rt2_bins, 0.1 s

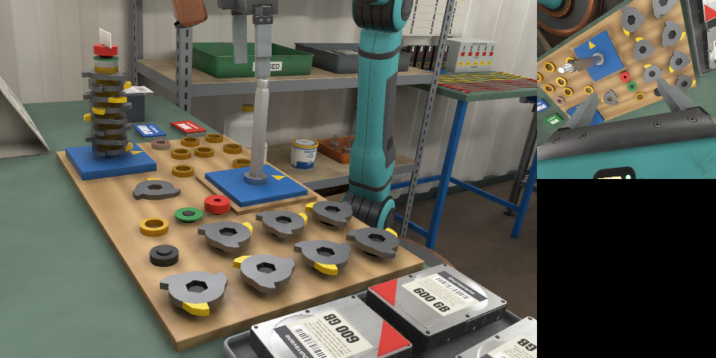R 582 387 1133, -8 0 -100, 3 100 0, 102. Camera 833 1107 1255, -35 -86 -38, -93 35 8

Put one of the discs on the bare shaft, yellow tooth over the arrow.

0 124 134 109 128 139 124 31
